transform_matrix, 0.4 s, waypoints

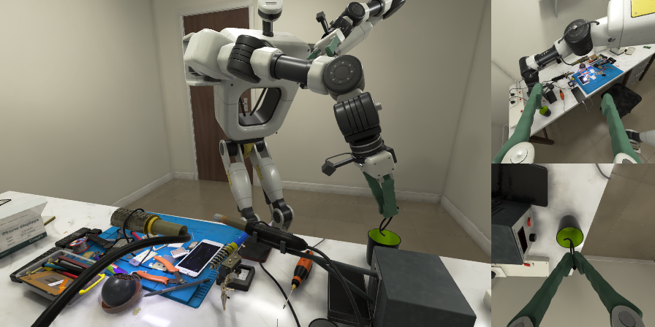R 790 -82 153, 16 37 -91, -91 42 1, 1. L 417 -8 518, 33 -80 -50, -92 -16 -36, 124. Camera 1110 -611 441, -86 42 -30, 45 89 -3
right matrix: -0.384 -0.909 0.164 0.790 -0.829 0.418 0.373 -0.082 -0.407 0.007 -0.913 0.153; gripper: 0.001
left matrix: -0.209 -0.921 0.329 0.417 -0.575 -0.156 -0.803 -0.008 0.791 -0.357 -0.497 0.518; gripper: 0.124

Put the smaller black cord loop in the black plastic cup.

right matrix: -0.383 -0.908 0.167 0.791 -0.829 0.418 0.372 -0.083 -0.407 0.005 -0.913 0.145; gripper: 0.000
left matrix: -0.209 -0.921 0.328 0.417 -0.575 -0.156 -0.803 -0.008 0.791 -0.356 -0.498 0.518
